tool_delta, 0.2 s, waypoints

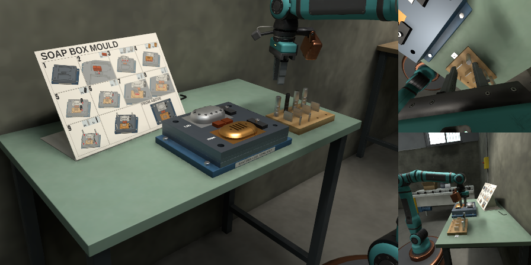R 265 356 1193, -1 100 -1, -15 0 99, 36. Camera 1332, 1 42 91, 100 -3 0

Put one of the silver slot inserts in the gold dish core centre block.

R425521500499499471502
